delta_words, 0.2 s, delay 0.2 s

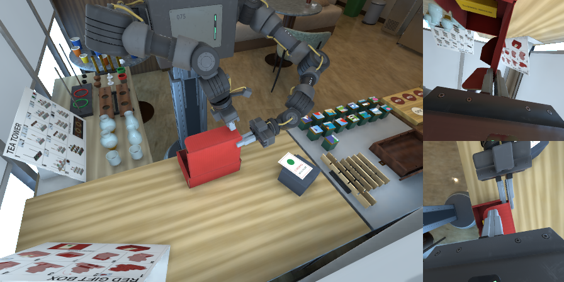R 78 546 562, 33 94 12, 37 -1 -93, 0. L 105 599 532, -91 22 -36, 37 -1 -93, 5. Base. Camera 787, 0 74 67, 100 -1 0

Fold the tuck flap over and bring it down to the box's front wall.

R down 22 away 1 tipaway 1 L right 3 down 3 near 3 tipaway 1 ccw 1 close 5 B500500500
